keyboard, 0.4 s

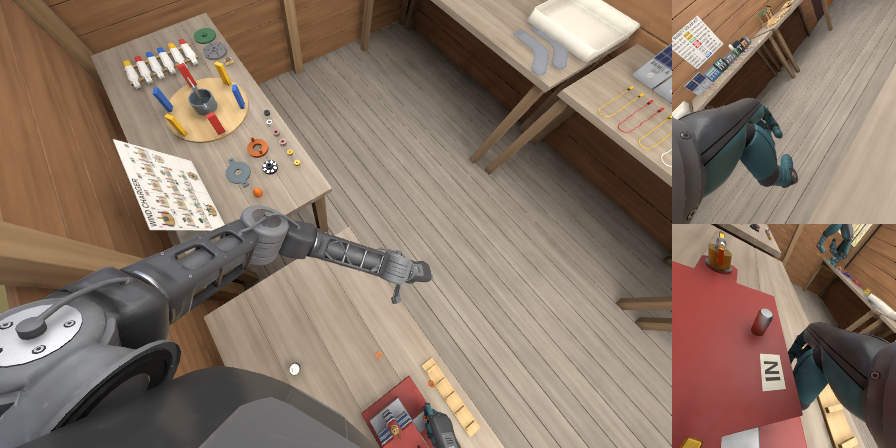R 297 958 -337, -7 100 1, -4 -2 100, 8, tips 17 30 107, 18 61 109, 6 45 64, -10 42 58. L 259 839 99, 0 100 0, -100 0 -8, 18, tips 17 -24 107, 17 -70 108, 6 -43 74, -10 -40 66. Base. Camera 997, 0 94 33, 100 0 0

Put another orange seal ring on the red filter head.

R> d1 r20 z11 thumb -1 -5 0 index -1 7 -1 middle 0 0 6 ring 0 0 6 L> x1
